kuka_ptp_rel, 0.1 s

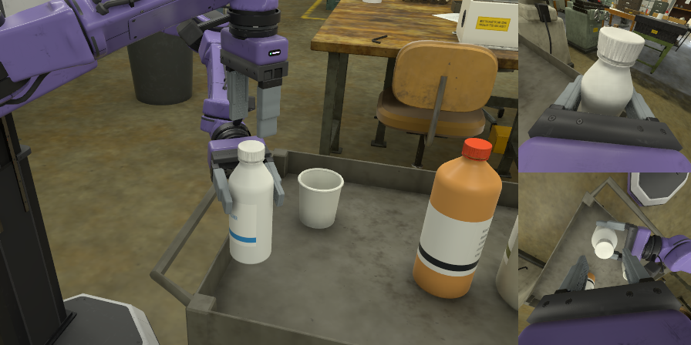R joints 93 29 103 76 40 133 128, 580 -149 1103, 0 0 -100, -76 65 0, 62. L joints 70 17 85 84 -7 13 75, 587 -160 974, 52 -82 -25, -85 -53 0, 72. Torso joints 789. Camera 753 -760 1377, -22 84 -50, 96 27 2

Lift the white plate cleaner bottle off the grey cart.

R: PTP_REL {A1 -0.62, A2 0.06, A3 0.14, A4 0.28, A5 -0.12, A6 -0.47, A7 0.43}
L: GRIP(61.5)
